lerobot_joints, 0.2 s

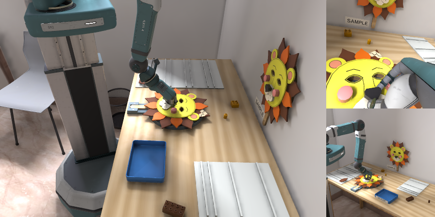R joints -60 75 117 -49 38, 243 381 54, -27 27 -93, 86 50 -11, 12, tips 16 27 124, 15 65 125, 6 43 64. Torso joints 834. Base. Camera 1035 75 695, -74 25 -62, 32 95 0
{"j1.pos": -59.8, "j2.pos": 75.3, "j3.pos": 117.4, "j4.pos": -49.4, "j5.pos": 37.7, "grip.pos": 12, "thumb_x.pos": 16.1, "thumb_y.pos": 27.2, "thumb_z.pos": 124.3, "index_x.pos": 15.0, "index_y.pos": 64.9, "index_z.pos": 124.9, "middle_x.pos": 6.4, "middle_y.pos": 43.4, "middle_z.pos": 64.1, "t1.pos": 833.9, "forward.pos": 0.0, "left.pos": 0.0, "turn_left.pos": 0.0}

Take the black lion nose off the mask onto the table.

{"j1.pos": -59.9, "j2.pos": 77.1, "j3.pos": 117.4, "j4.pos": -54.0, "j5.pos": 37.6, "grip.pos": 0, "thumb_x.pos": 21.1, "thumb_y.pos": 74.2, "thumb_z.pos": 99.3, "index_x.pos": 24.0, "index_y.pos": 21.9, "index_z.pos": 99.9, "middle_x.pos": 6.4, "middle_y.pos": 44.4, "middle_z.pos": 62.8, "t1.pos": 833.5, "forward.pos": 0.1, "left.pos": 0.0, "turn_left.pos": 0.0}
